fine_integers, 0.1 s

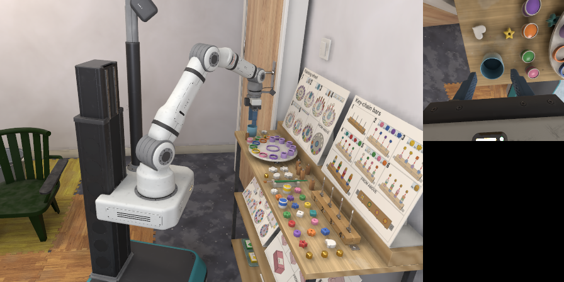R 400 527 82, -1 0 -100, 31 -95 0, 62. Base. Camera 472 -1038 655, -16 90 -41, 98 18 2
39960,52666,8189,31001,4892,-97,6238,0,0,0

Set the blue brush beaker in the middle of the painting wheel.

40075,52652,7780,31012,4892,-101,6238,-28,0,-1
